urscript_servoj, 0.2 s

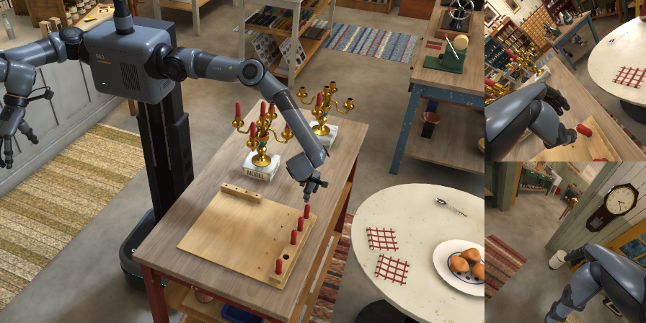R joints 79 45 -47 90 -123 91 -127, 607 -25 423, 0 0 -100, 100 0 0, 96, tips 17 -13 122, 29 106 123, 6 107 125, -18 107 121. L joints -2 99 -48 52 -78 82 -49, 177 758 145, 1 0 -100, 100 -9 1, 38, tips 17 -20 124, 26 -74 125, 6 -74 124, -13 -40 66. Torso joints 795. Base. Camera 1306 944 1205, -72 -28 -63, -36 93 0
servoj([1.3797, 0.7816, -0.8274, 1.5655, -2.1450, 1.5925, -2.2177]) # right
rq_move(0) # right
set_thumb([0.017, -0.013, 0.122]) # right
set_index([0.029, 0.106, 0.123]) # right
set_middle([0.006, 0.107, 0.125]) # right
set_ring([-0.018, 0.107, 0.121]) # right
servoj([-0.0400, 1.7282, -0.8403, 0.9028, -1.3666, 1.4245, -0.8639]) # left
rq_move(154) # left
set_thumb([0.017, -0.020, 0.124]) # left
set_index([0.026, -0.074, 0.125]) # left
set_middle([0.006, -0.074, 0.124]) # left
set_ring([-0.013, -0.040, 0.066]) # left
set_torso([0.795])
set_base([0.000, 0.000, 0.0000])

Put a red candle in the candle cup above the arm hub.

servoj([1.3792, 0.7824, -0.8271, 1.5662, -2.1445, 1.5927, -2.2177]) # right
servoj([-0.0074, 1.6862, -0.8453, 0.8803, -1.4150, 1.4225, -0.8513]) # left
set_thumb([0.017, -0.020, 0.123]) # left
set_base([0.000, 0.000, 0.0006])
